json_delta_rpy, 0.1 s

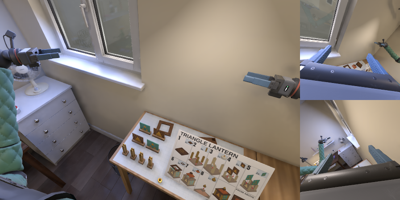R 693 -197 575, 36 93 -7, 88 -36 -31, 110. L 585 607 609, 70 -71 -7, -69 -70 19, 110. Base. Camera 143 26 868, 70 23 -67, 31 -95 0

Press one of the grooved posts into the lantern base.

{"base": {"forward": 3.4, "left": -1.0, "turn_left": 0.3}}
